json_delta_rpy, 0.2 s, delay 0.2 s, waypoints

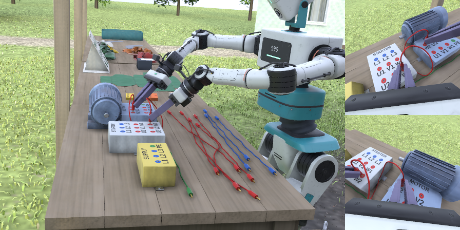R 664 -183 927, 69 19 -70, 26 -97 0, 12. L 636 -12 924, 60 -38 -70, -54 -84 0, 11. Base. Camera 1062 1375 1369, -33 -90 -29, -94 32 7

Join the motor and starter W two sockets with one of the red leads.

{"right": {"position": {"x": -0.8, "y": 0.6, "z": -15.0}, "rotation": {"roll": -0.3, "pitch": 0.9, "yaw": 0.1}, "grip": 0.00}, "left": {"position": {"x": -2.1, "y": 0.4, "z": -16.9}, "rotation": {"roll": 0.9, "pitch": 0.5, "yaw": 0.0}, "grip": 0.00}, "base": {"forward": -0.6, "left": 0.0, "turn_left": 0.0}}
